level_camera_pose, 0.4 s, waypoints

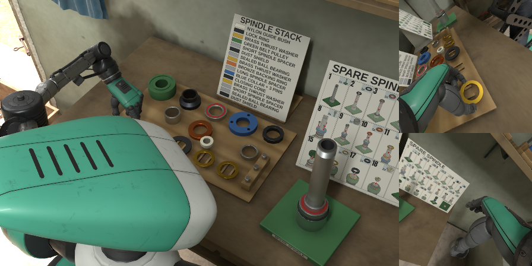R 430 645 445, 1 100 2, 59 -2 81, 96, tips 15 -12 123, 21 106 124, 4 106 125, -13 107 122, -28 104 102. L -266 1026 975, -7 99 -12, -83 1 56, 36, tips 15 -9 125, 15 -76 125, 6 -44 69, -10 -40 61, -21 -39 55. Base. Camera 1050, -4 74 67, 100 5 0
R607661361501600502559498581096t500500500i500500500m500500500r500500500l500500500 L433756494493599488417501556036t500500500i500500500m500500500r500500500l500500500 B500500500

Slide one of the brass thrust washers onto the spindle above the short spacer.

L434752494494599487417502556019t501483498i502514497m500500495r500499495l500499497
